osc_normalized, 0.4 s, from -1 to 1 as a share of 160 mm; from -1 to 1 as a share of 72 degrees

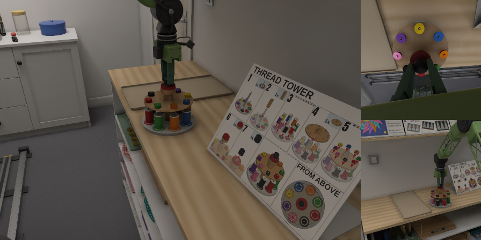R 875 -74 978, 0 0 -100, 12 -99 0, 29. Base. Camera 535 -995 1369, 34 81 -48, 92 -39 0

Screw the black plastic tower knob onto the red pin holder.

[0.000, 0.000, 0.000, 0.000, 0.000, -0.006, 0.16, 0.000, 0.000, 0.000]
